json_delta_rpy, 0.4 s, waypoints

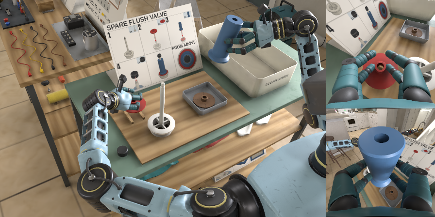R 549 -98 1158, 48 80 -37, 86 -52 0, 47, tips 19 -31 130, 19 33 131, -19 28 130, -19 -26 130. L 669 193 907, 46 -70 -54, -83 -55 0, 18, tips 19 18 131, 19 -17 131, -19 -20 132, -19 20 132. Base. Camera -114 444 1676, 63 -30 -71, -41 -91 3

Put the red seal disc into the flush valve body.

{"right": {"position": {"x": 0.0, "y": -0.1, "z": 0.1}, "grip": 0.29, "thumb": {"thumb_x": 0.1, "thumb_y": 26.8, "thumb_z": -9.7}, "index": {"index_x": -2.0, "index_y": -43.0, "index_z": -20.0}, "middle": {"middle_x": -2.0, "middle_y": -35.0, "middle_z": -15.0}, "ring": {"ring_x": -2.0, "ring_y": 34.0, "ring_z": -15.0}}, "left": {"position": {"x": -24.7, "y": -10.1, "z": 114.6}, "rotation": {"roll": 0.1, "pitch": 0.0, "yaw": 1.7}, "grip": 0.17, "thumb": {"thumb_x": 0.0, "thumb_y": -0.1, "thumb_z": -0.6}, "index": {"index_x": 0.0, "index_y": -0.4, "index_z": 0.1}, "middle": {"middle_x": 0.0, "middle_y": 8.1, "middle_z": -3.0}, "ring": {"ring_x": 0.0, "ring_y": -8.1, "ring_z": -3.0}}, "base": {"forward": 0.0, "left": -0.1, "turn_left": 0.0}}
